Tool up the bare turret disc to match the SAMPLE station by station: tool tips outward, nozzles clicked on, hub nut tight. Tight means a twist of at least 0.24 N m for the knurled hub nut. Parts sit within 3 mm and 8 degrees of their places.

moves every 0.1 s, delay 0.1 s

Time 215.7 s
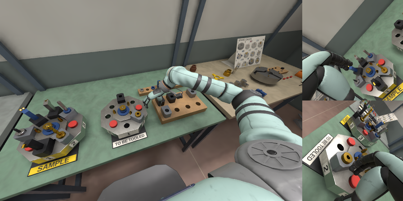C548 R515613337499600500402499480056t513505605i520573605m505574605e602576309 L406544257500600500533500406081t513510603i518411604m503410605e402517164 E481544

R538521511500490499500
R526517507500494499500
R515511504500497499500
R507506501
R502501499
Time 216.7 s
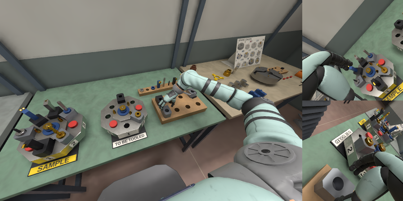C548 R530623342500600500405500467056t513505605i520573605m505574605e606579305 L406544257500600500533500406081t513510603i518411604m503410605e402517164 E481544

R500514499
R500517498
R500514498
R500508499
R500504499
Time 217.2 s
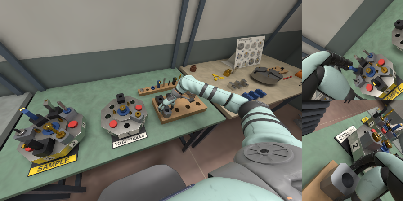C548 R530631342500600500406500467056t513505605i520573605m505574605e605583304 L406544257500600500533500406081t513510603i518411604m503410605e402517164 E481544

hold
hold
Rt500502500i500498500m500497500
Rt500504500i500495500m500495500
Rm500495500
Rt500504500i501495500m500495500
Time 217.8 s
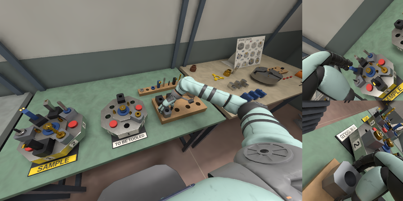C548 R530632342500600500405500467051t513507605i519571605m505571605e605583304 L406544257500600500533500406081t513510603i518411604m503410605e402516164 E481544

Rt500504500i501495500m500495500
Rt500504500i500495500m500495500
Rt500500499i500499500m500499500
Rt501513498i499494499m500494498
Rt502527494i499487498m500488496
Rt503537489i498482496m500483494
Rt503535490
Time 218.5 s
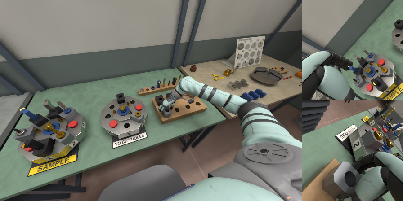C548 R530632342500600500405500467042t513511604i520566605m506566605e605583304 L406544257500600500533500406081t513510603i518411604m503410605e402517164 E481544

Rt503537489i498480496m499481495
hold
R500498499
R499498499
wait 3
R500492499
R500484499
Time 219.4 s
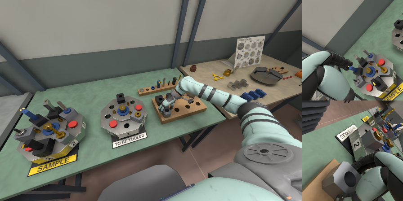C548 R530632342500600500406500467042t513511605i520565606m505565605e604583304 L406544257500600500533500406081t513510603i518411604m503410605e402517164 E481544

R499474499
R499466498
R499457498
R496455498500502500500
R485459497500507500500
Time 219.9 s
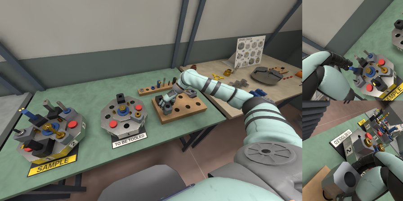C548 R529616341500600500405500468042t513511605i520565606m505565606e606574306 L406544257500600500533500406081t513510603i518411604m503410605e402517163 E481544

R473462495499513500500
R462465494500519500500
R454469493500524501500
R449475491500526501500
R447479491500527501500
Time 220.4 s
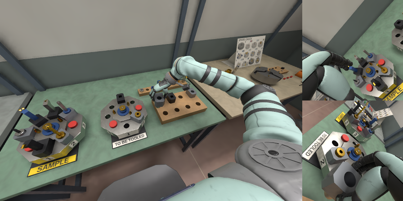C548 R510600339501600499400501501042t513511605i520565606m505565606e597566314 L406544257500600500533500406081t513510603i518411604m503410605e402516163 E481544

R447483491501527501500e460495522
R447487491501527501500
R446489491501528501500
R446491491501528501500
R446494492501527501500
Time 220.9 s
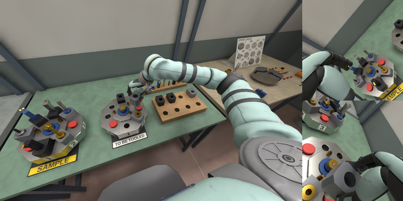C548 R481595335501600499414501551042t513511605i520565606m505565606e570562325 L406544257500600500533500406081t513510603i518411604m503410605e403516163 E481544

R446497492501527500500
R447502491501528500500
R449506491501527501500
R455512493501524501500
R462517494501520500500
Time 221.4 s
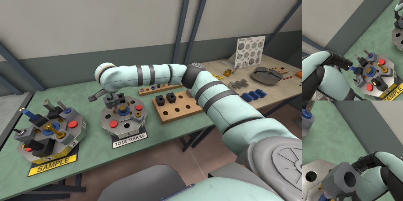C548 R451598331500600499451501587042t513511605i520565606m505565606e534557323 L406544257500600500533500406081t513510603i518411604m503410605e403516163 E481544

R476522495502513500500
R489524497502507501500
R498520499
R502512500
R502504499500500500500
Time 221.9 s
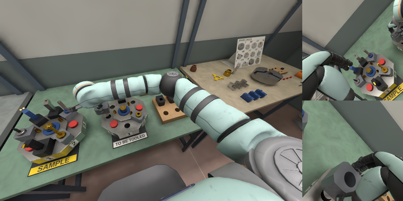C548 R442612330500600500467500595042t513511605i520565606m505565606e524563318 L406544257500600500533500406081t513510603i518411604m503410605e403516163 E481544

hold
hold
hold
hold
hold
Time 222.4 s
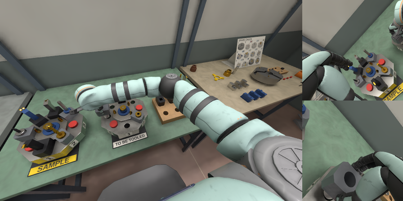C548 R442613330500600500467500595042t513511605i520565606m505565606e524564318 L406544257500600500533500406081t513510603i518411604m503410605e403516163 E481544

R503495500
R504494500
hold
hold
hold
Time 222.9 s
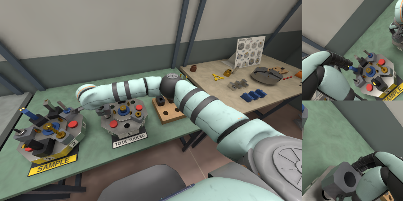C548 R442613330500600500468500595042t513511605i520565606m505565606e525563318 L406544257500600500533500406081t513510603i518411604m503410605e403516163 E481544

R501497499
R502498499501499500500
R502500499
R502501499500500500500
R501502499
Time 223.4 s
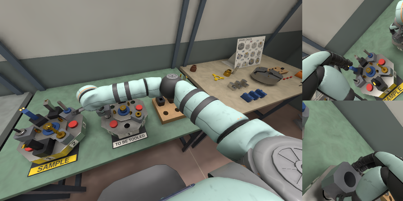C548 R442615330501600501467500594042t513511605i520565606m505565606e525565318 L406544257500600500533500406081t513510603i518411604m503410605e403516163 E481544

R501504499
R502508499
R502510499
R502511498
R501511498
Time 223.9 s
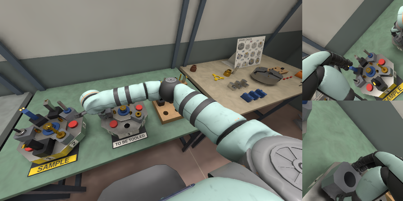C548 R442621330501600500467500594042t513511605i520565606m505565606e524569317 L406544257500600500533500406081t513510603i518411604m503410605e403516163 E481544

R501507499
R502501499
R502497499
hold
hold
